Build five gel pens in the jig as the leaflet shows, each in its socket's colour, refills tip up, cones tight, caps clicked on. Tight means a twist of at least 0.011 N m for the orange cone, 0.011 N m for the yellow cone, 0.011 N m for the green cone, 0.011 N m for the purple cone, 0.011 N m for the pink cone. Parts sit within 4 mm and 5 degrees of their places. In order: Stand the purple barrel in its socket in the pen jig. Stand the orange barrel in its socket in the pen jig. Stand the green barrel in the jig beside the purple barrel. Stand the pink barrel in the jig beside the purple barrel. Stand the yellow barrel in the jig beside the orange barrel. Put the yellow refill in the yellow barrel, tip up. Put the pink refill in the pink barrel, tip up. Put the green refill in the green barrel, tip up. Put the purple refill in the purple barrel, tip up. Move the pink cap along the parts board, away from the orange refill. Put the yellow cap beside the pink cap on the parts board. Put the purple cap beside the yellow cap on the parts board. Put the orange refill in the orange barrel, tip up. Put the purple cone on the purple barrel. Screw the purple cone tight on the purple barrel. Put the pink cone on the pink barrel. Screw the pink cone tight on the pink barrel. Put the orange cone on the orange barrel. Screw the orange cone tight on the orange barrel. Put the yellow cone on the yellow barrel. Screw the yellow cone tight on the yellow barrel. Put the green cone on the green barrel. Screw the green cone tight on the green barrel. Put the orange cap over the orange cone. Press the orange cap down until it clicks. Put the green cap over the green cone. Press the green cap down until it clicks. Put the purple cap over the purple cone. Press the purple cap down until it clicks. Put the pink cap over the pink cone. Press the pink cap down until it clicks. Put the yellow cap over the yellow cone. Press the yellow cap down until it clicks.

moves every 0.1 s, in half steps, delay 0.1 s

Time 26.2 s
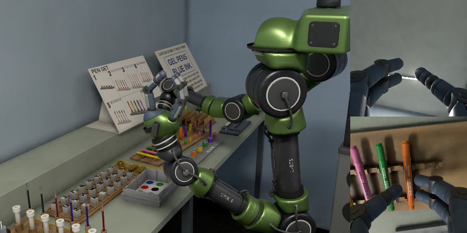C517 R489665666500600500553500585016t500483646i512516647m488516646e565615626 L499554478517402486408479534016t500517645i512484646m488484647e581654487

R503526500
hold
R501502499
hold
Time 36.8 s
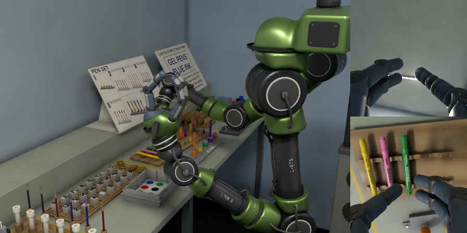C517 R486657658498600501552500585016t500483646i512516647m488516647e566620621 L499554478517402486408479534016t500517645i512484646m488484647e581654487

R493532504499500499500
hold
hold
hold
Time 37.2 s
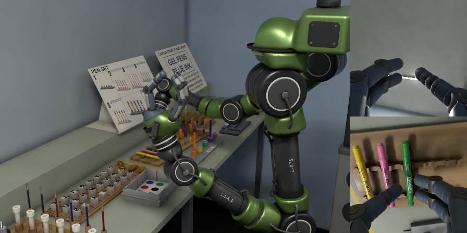C517 R484662659500600500552500585016t500483646i512516647m488516647e562615623 L499554478517402486408479534016t500517645i512484646m488484647e581654487

hold
R501514499
R503528497
R504540499
R504538499
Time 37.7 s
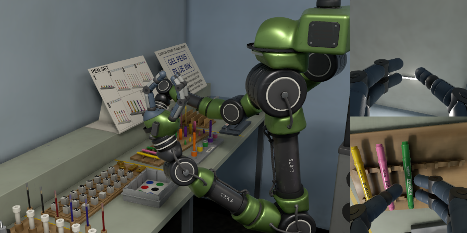C517 R484665659500600500553500585016t500483646i512516647m488516647e563616623 L499554478517402486408479534016t500517645i512484646m488484647e581654487

R503526500
hold
R501502499
hold
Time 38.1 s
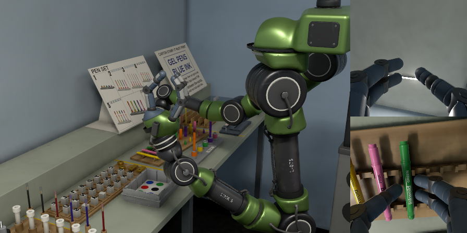C517 R484670659500600500552500585016t500483646i512516647m488516647e563616622 L499554478517402486408479534016t500517645i512484646m488484647e581654487

hold
Rt500505500i500494500m500494500
hold
Rt500505500m500494500
Ri500494500m500494500
Rt500503499i500497499m500497499
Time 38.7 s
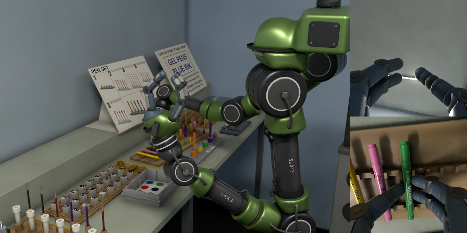C517 R484670659500600500553500585008t500486646i512512647m488512647e563616622 L499554478517402486408479534016t500517645i512484646m488484647e581654487

Rt500504498i500497498m500497498
hold
hold
R506490500500500503500t500503499
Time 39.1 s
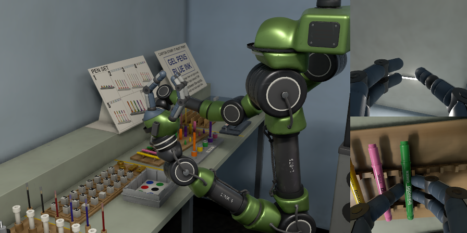C517 R484670659500600500553500585007t500487646i512512647m488511647e563616622 L499554478517402486408479534016t500517645i512484646m488484647e581654487

R511472500503500506500
R528460504507500513500
R552454507514500525500
R576458509520500536500
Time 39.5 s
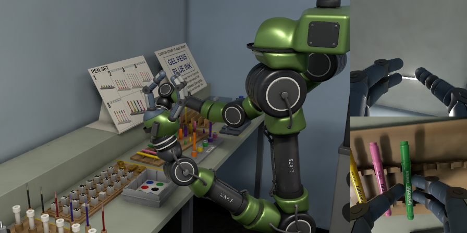C517 R485667659497600501552501585007t500487646i512512647m488511647e565619621 L499554478517402486408479534016t500517645i512484646m488484647e581654487

R594458508528498551500 L504498499
R607458510536496562500
R616458511542496575500
R628454513551494591500
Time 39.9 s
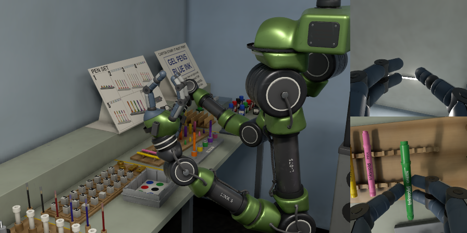C517 R498659661471594515552502586007t500487646i512512647m488511647e584638614 L499554478517403486408479534016t500517645i512484646m488484647e581654487

R638450514559494606500
R648448516565494612500
R649454518562496609500
R641478520554498594500
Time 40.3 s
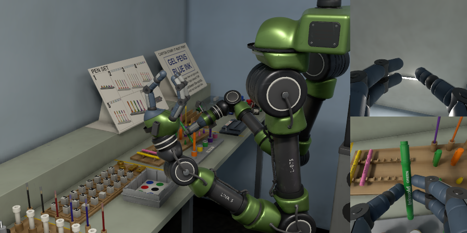C517 R519651664426556537546503589007t500487646i512512647m488511647e614654593 L500554478517403486408479534016t500517645i512484646m488484647e581654487

R617506521543500577500
R570530520528502551500
R526540517516502529500
R501530510
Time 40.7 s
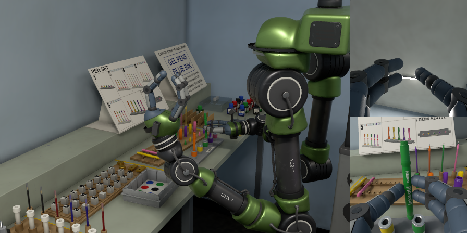C517 R539649667411505544544500590007t500487646i512512647m488511647e624656577 L500554478517402486408479534016t500517645i512484646m488484647e581654487

hold
R500504500
hold
hold
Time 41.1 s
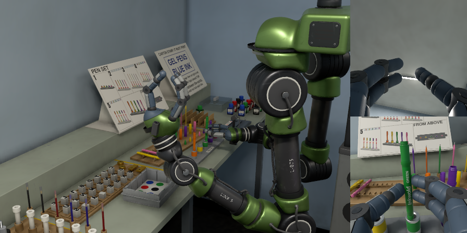C517 R539653669411499545545500589007t500487646i512512647m488511647e624656578 L499554478517402486408479534016t500517645i512484646m488484647e581654487

hold
R501496501501500499500
R500492506503500497500
hold
hold
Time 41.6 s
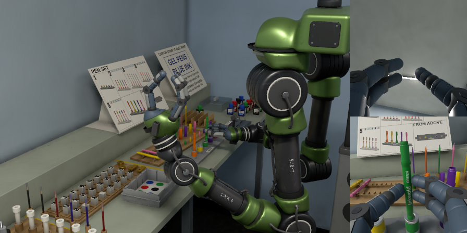C517 R539652669411500545545499589007t500487646i512512647m488511647e624656578 L499554478517402486408479534016t500517645i512484646m488484647e581654487

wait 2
R499500499500498500500
R496502501
R494504503
R494506503
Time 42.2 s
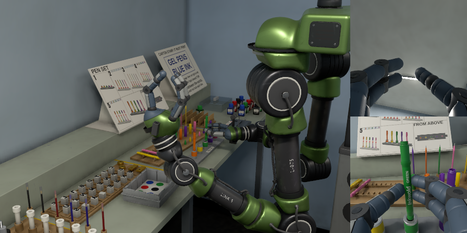C517 R538652670410500544544498590007t500487646i512512647m488511647e624656579 L499554478517402486408479534016t500517645i512484646m488484647e581654487

R497508500
R500508500
hold
hold
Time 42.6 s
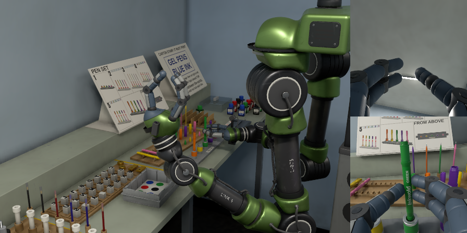C517 R537653670410500544544498590007t500487646i512512647m488511647e623656580 L499554478517402486408479534016t500517645i512484646m488484647e581654487

hold
R503508497
R503518497
R503526497
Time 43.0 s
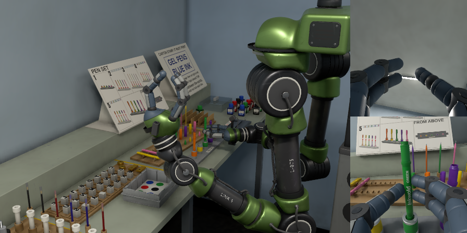C517 R537654670410500544544498590007t500487646i512512647m488511647e623656580 L499554478517402486408479534016t500517645i512484646m488484647e581654487

R503530497
R503528497
R501522499
R501514499
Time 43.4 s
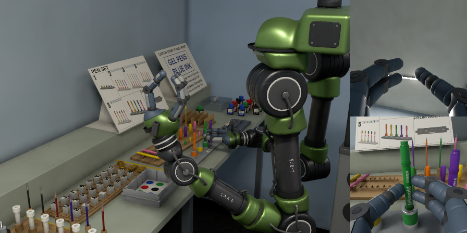C517 R537659670410500544544498590007t500487646i512512647m488511647e624656580 L499554478517402486408479534016t500517645i512484646m488484647e581654487

R501508499
R501504499
hold
hold
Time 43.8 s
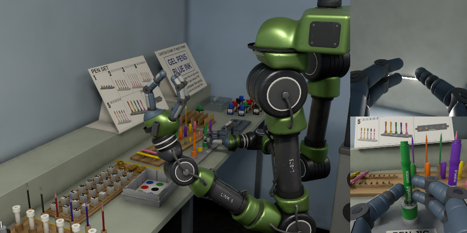C517 R537661670410500544544498590007t500487646i512512647m488511647e624656580 L499554478517402486408479534016t500517645i512484646m488484647e581654487

hold
Rt500502499i500499500m500499500
Rt500499500i500499500m500499500
Rt500498500i500502500m500502500
Rt500497500i500503500m500503500
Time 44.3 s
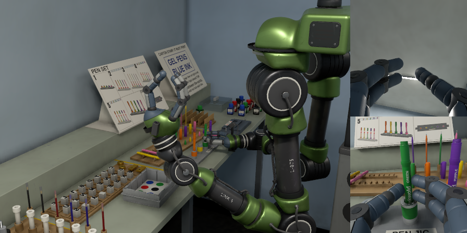C517 R537661670410500544544498590009t500486646i512512647m488511647e623656580 L499554478517402486408479534016t500517645i512484646m488484647e581654487

Rt500497500i500504500m500504500
Rm500504500
hold
hold
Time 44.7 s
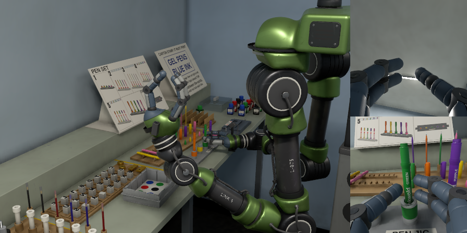C517 R537661670410500544544498590015t500483646i512515647m488515647e623656580 L499554478517402486408479534016t500517645i512484646m488484647e581654487

R501498499
R501496499
R512490492
R529482484501502499500
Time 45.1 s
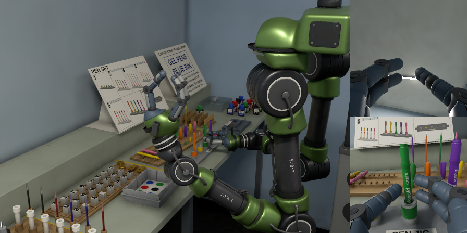C517 R537661670410500544544498590016t500483646i512516647m488516647e623656580 L499554478517402486408479534016t500517645i512484646m488484647e581654487

R541454476496502490500
R539414475488502478500
R511384474479502462500
R470374470471502448500
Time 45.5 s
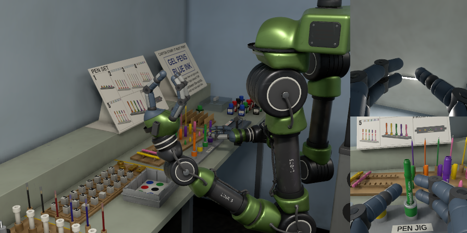C517 R543652667411508545545498589016t500483646i512516647m488516647e625656575 L500554478517402486408479534016t500517645i512484646m488484647e581654487

R424400467463504436500
R385444467458506427500
R361486467455508422500
R350510469454508420500
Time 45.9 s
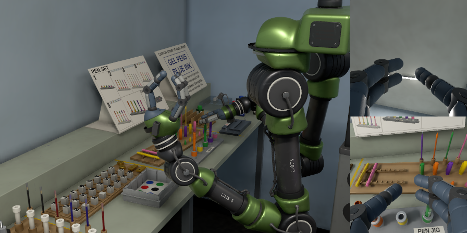C517 R530639662423549540546500589016t500483646i512516647m488516647e620655587 L500554478517402486408479534016t500517645i512484646m488484647e581654487

R347522469453508419500
R347526469453506419500
R353528470457506423500
R360532471461504430500
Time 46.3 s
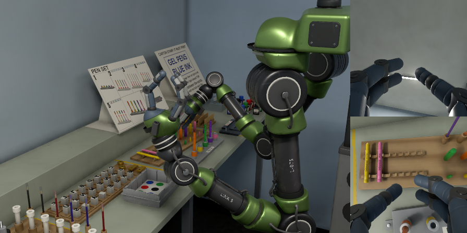C517 R505644657458587524550501586016t500483646i512516647m488516647e594645607 L499554478517402486408479534016t500517645i512484646m488484647e581654487

R372540473466504439500
R392558477471504451500
R414572481478504461500
R448574488486502475500
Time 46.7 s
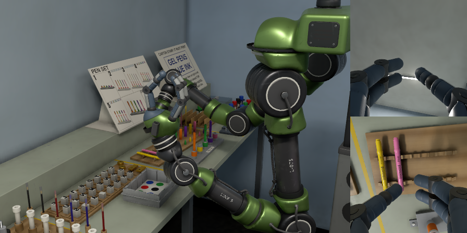C517 R484652652492600505552499585016t500483646i512516647m488516647e568625617 L499554478517402486408479534016t500517645i512484646m488484647e581654487

R476564495
R497542500
hold
R504506502
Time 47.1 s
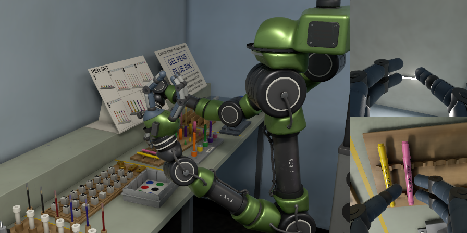C517 R479662651501600501553499585016t500483646i512516647m488516647e560616619 L499554478517402486408479534016t500517645i512484646m488484647e581654487

hold
hold
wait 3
R503498500
hold
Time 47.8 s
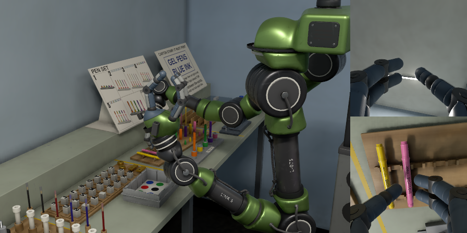C517 R479662651500600501553499585016t500483646i512516647m488516647e561617619 L499554478517402486408479534016t500517645i512484646m488484647e581654487

hold
R503514500499500499500
R504530499
R503540497
R503538497
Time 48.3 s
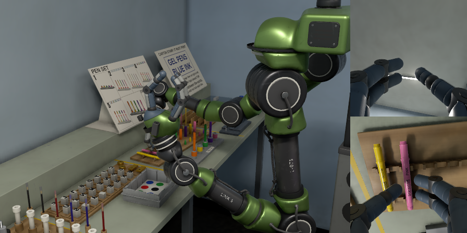C517 R479665651500600500553499585016t500483646i512516647m488516647e561616619 L499554478517402486408479534016t500517645i512484646m488484647e581654487

R503524497499500501500
hold
hold
hold
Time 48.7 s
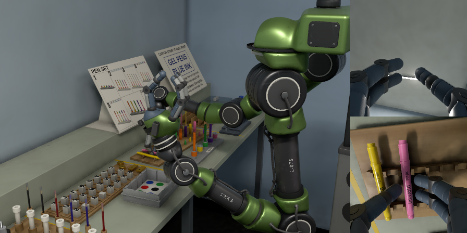C517 R480670651500600499553500585016t500483646i512516647m488516647e561617619 L499554478517402486408479534016t500517645i512484646m488484647e581654487

Rt500505500i500495500m500495500
Rt500506500i500494500
Rm500494500
Rt500506500i500494500m500494500
Rt500502499i500498499m500498499
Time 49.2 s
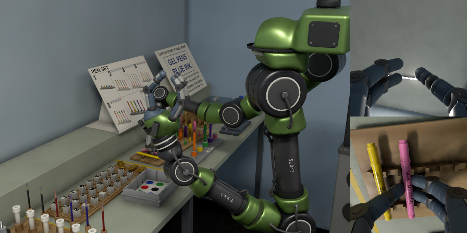C517 R480670651500600499553500585009t500486646i512512647m488513647e561617619 L499554478517402486408479534016t500517645i512484646m488484647e581654487

Rt500504498i500497498m500498498
Ri500497498m500498498
hold
R501496499501500501500
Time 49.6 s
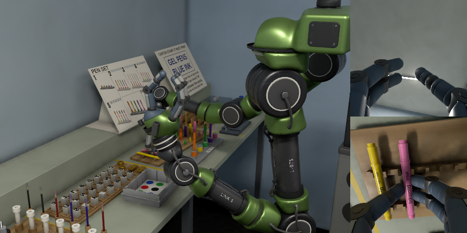C517 R480670651500600499553500585007t500487646i512512647m488512647e561617619 L499554478517402486408479534016t500517645i512484646m488484647e581654487

R503478500504498507500
R507456502509498519500
R525438510518496535500
R543432517525492551500
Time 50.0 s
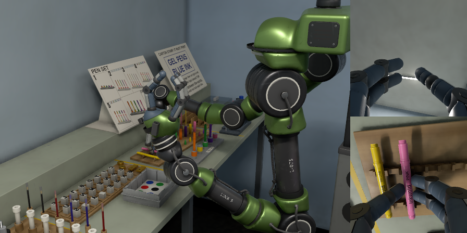C517 R479667651496600502552501585007t500487646i512512647m488512647e563619618 L499554478517402486408479534016t500517645i512484646m488484647e581654487

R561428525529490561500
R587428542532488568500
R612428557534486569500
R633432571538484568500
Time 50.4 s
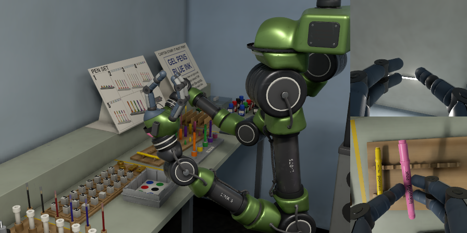C517 R487655656465592516548503588007t500487646i512512647m488512647e579635613 L499554478517403486408479534016t500517645i512484646m488484647e581654487

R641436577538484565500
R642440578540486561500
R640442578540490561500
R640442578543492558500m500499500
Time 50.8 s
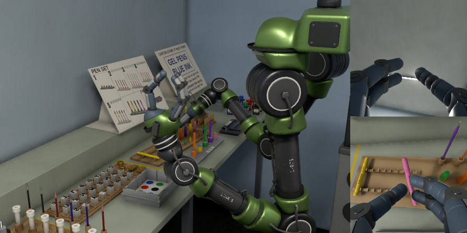C517 R509644668431567529539500592003t500490645i512509646m488510646e600647608 L500554478517402486408479534016t500517645i512484646m488484647e581654487

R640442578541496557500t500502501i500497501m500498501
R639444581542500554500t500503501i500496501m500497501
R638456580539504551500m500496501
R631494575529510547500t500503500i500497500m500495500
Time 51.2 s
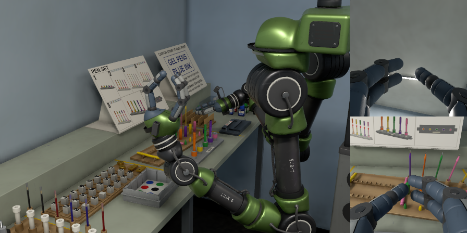C517 R532633682413533538537491592000t500492645i512507647m488509647e614651604 L500554478517402486408479534016t500517645i512484646m488484647e581654487

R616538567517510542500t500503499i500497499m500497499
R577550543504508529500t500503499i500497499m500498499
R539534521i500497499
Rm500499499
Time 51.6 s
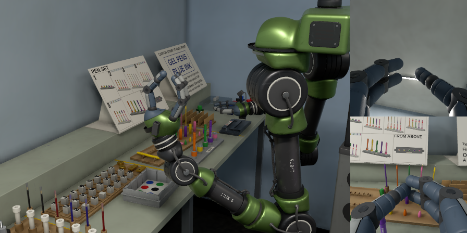C517 R550634693410507544543488590000t500494645i512505647m488505647e621652602 L500554478517402486408479534016t500517645i512484646m488484647e581654487

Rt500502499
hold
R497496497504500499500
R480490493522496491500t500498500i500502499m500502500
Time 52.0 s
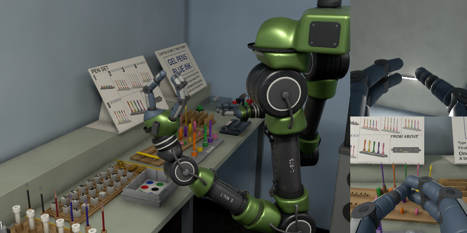C517 R553637695411504545544490589000t500495645i512504647m488505646e621652602 L499554478517402486408479534016t500517645i512484646m488484647e581654487

R458482490546492482500t500492501i500508500m500508501
R433472483575486469500t500488501i500512500m500511501
R419466479599482460500
R412462478615476454500
